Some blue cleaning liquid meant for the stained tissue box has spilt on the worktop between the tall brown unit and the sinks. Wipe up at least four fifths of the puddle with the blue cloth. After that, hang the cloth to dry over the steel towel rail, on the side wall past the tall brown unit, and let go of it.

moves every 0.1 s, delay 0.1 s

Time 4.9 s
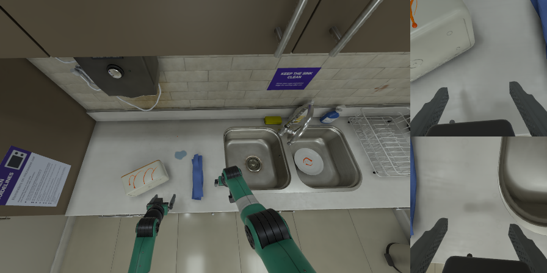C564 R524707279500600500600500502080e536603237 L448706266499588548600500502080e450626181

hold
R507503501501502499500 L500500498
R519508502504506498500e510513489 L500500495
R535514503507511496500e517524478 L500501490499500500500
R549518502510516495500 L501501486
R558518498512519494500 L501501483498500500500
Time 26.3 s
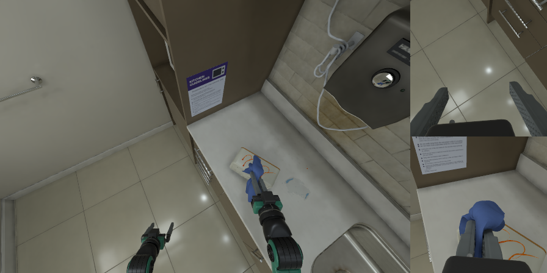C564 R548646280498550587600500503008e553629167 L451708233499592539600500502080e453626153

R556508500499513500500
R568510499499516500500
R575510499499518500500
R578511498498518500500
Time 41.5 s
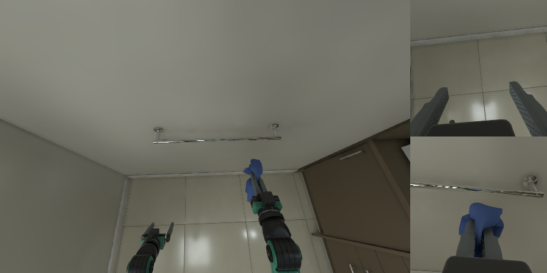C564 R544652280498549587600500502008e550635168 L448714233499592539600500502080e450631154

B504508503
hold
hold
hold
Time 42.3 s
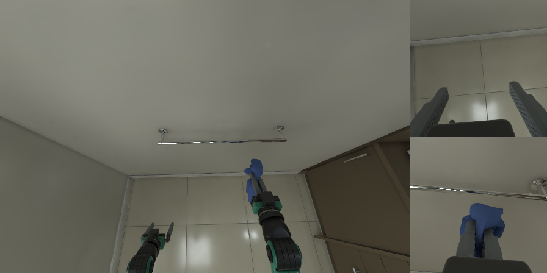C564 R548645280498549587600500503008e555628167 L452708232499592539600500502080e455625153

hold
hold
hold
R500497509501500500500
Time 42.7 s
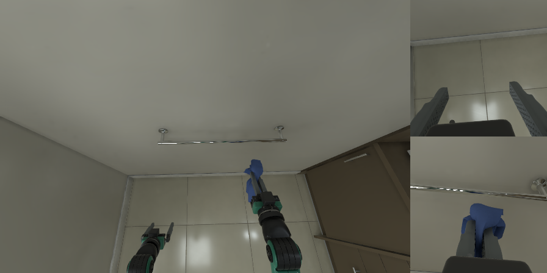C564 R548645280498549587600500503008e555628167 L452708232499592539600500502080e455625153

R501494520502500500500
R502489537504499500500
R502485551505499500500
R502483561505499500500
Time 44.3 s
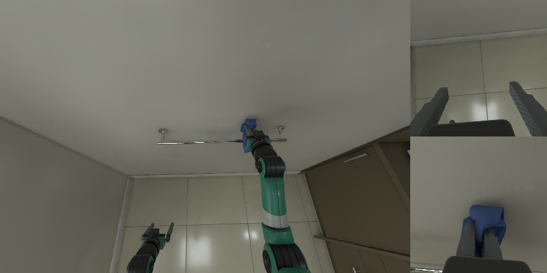C564 R549647330498555583600500503008e552621219 L452708232499592539600500502080e455625153

R500532486491500500500
R500528485493500500500
R500524486494500500500
R500516490
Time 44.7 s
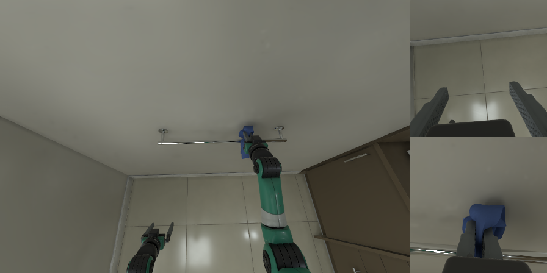C564 R549656327498562579600500503008e552622218 L452708232499592539600500502080e455625153

hold
hold
R500501500500499500500
R500500500
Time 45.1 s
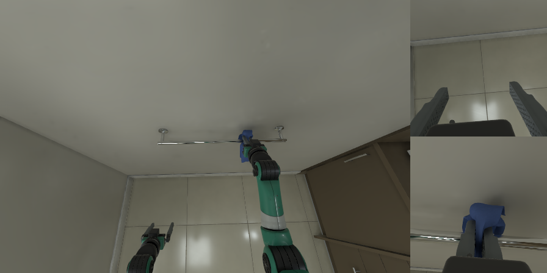C564 R549660325498564576600500502008e552622217 L452708232499592539600500502080e455625153

hold
hold
hold
R500500500
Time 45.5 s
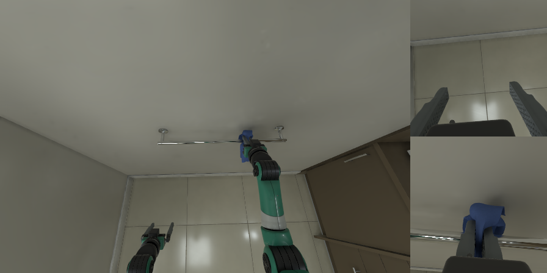C564 R549660325497564577600500503008e552622217 L452708232499592539600500502080e455625153

hold
hold
hold
hold
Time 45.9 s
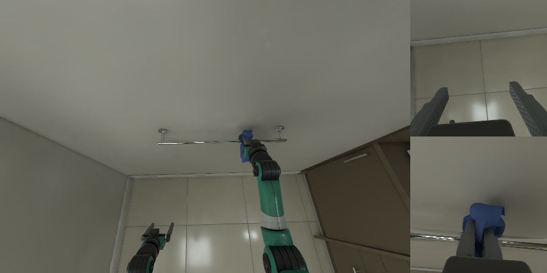C564 R549660325497564577600500503008e552622217 L452708232499592539600500502080e455625153

hold
R500500500500500500540
R500500500500500500540
R500500500500500500540
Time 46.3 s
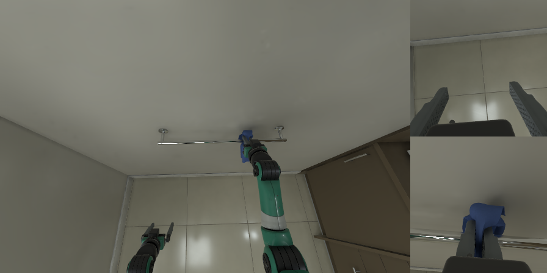C564 R549660325497564577600500503010e552622217 L452708232499592539600500502080e455625153

R500500500500500500532
hold
hold
R500498498501500500508
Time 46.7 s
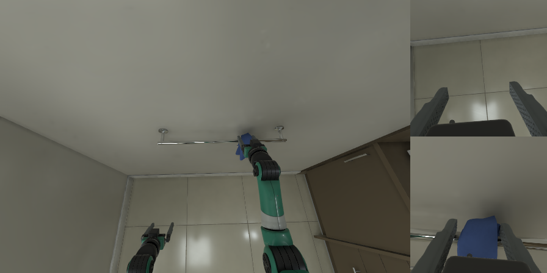C564 R549660325498564577600500503056e552622217 L452708232499592539600500502080e455625153

R500492492503500500500
R500484482506500500512
R501476467510500500500
R501472454512500500504
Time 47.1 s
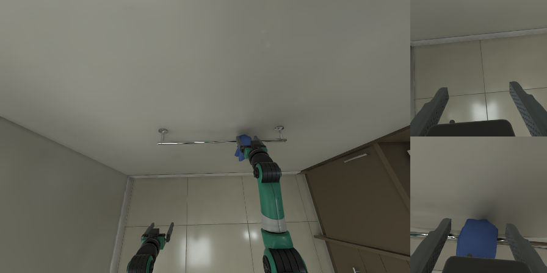C564 R549658323498562578600500503076e552624214 L452708232499592539600500502080e455625153

R502473443512500500500
R502477437510500500500
R502482435507500500500
R502487438505500500500
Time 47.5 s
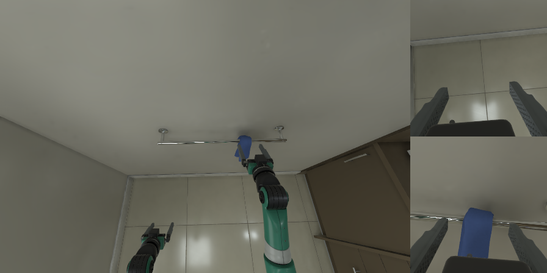C564 R550650307498553585600500503080e553629195 L452708232499592539600500502080e455625153

R501491449
R501494463503500500500
R500496479
hold
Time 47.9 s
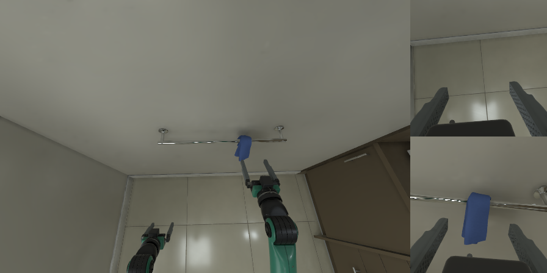C564 R550647290498549587600500503080e554630178 L452708232499592539600500502080e455625153

R500500497
hold
hold
hold
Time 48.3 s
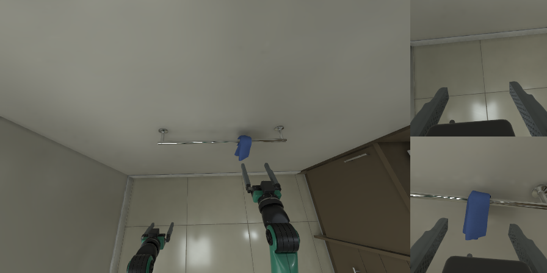C564 R550646288498548588600500503080e554630175 L452708232499592539600500502080e455625153

hold
hold
hold
hold
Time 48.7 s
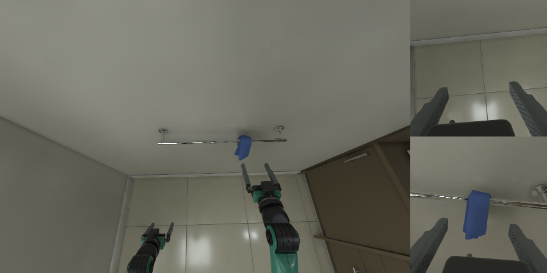C564 R550646288498548588600500503080e554630175 L452708232499592539600500502080e455625153

hold
hold
hold
hold
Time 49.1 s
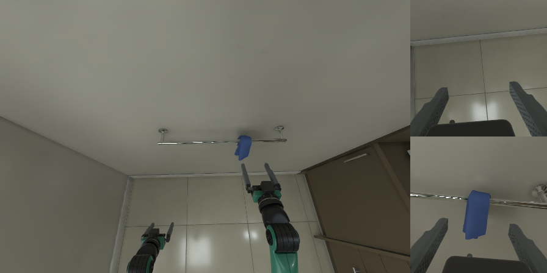C564 R550646288498548588600500503080e554630175 L452708232499592539600500502080e455625153

hold
hold
hold
hold
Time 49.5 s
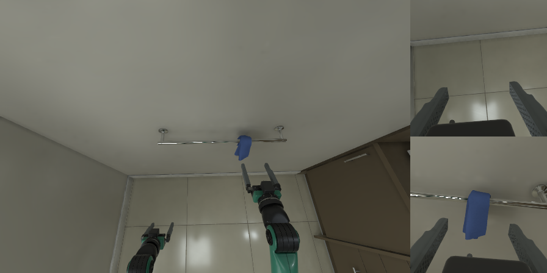C564 R550646288498548588600500503080e554630175 L452708232499592539600500502080e455625153

hold
hold
hold
hold
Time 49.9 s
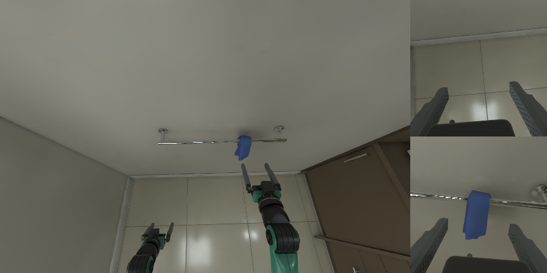C564 R550646288498548588600500503080e554630175 L452708232499592539600500502080e455625153

hold
hold
hold
hold
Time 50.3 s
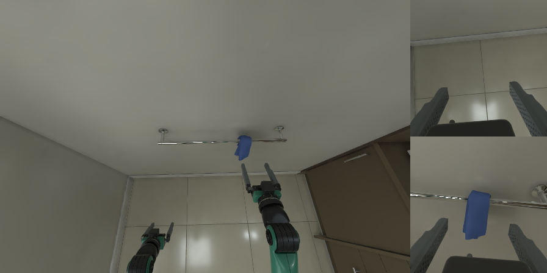C564 R550646288498548588600500503080e554630175 L452708232499592539600500502080e455625153

done
